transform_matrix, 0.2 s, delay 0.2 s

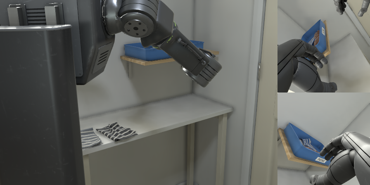R 612 -136 1266, 59 5 -81, 81 7 59, 40, tips 13 13 104, 18 66 105, 3 66 105, -10 66 102, -23 67 92. L 585 42 1263, 20 -14 -97, -79 57 -25, 38, tips 12 -14 104, 17 -64 105, 3 -64 105, -11 -65 102, -23 -66 92. Base. Camera -669 -362 1420, 94 20 -29, 20 -98 -3
right matrix: -0.083 0.805 0.587 0.612 0.997 0.066 0.050 -0.136 0.002 0.589 -0.808 1.266; gripper: 0.040; thumb: 0.013 0.013 0.104; index: 0.018 0.066 0.105; middle: 0.003 0.066 0.105; ring: -0.010 0.066 0.102; little: -0.023 0.067 0.092
left matrix: -0.584 -0.787 0.199 0.585 -0.812 0.566 -0.144 0.042 0.001 -0.246 -0.969 1.263; gripper: 0.038; thumb: 0.012 -0.014 0.104; index: 0.017 -0.064 0.105; middle: 0.003 -0.064 0.105; ring: -0.011 -0.065 0.102; little: -0.023 -0.066 0.092
base: 0.000 0.000 0.000

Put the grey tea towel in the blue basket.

right matrix: -0.083 0.806 0.586 0.613 0.997 0.066 0.049 -0.135 0.001 0.588 -0.809 1.265; index: 0.018 0.065 0.105; little: -0.023 0.068 0.092
left matrix: -0.584 -0.787 0.198 0.586 -0.811 0.566 -0.145 0.043 0.002 -0.245 -0.969 1.262; middle: 0.004 -0.065 0.105; little: -0.023 -0.067 0.092
base: -0.048 0.087 -0.086
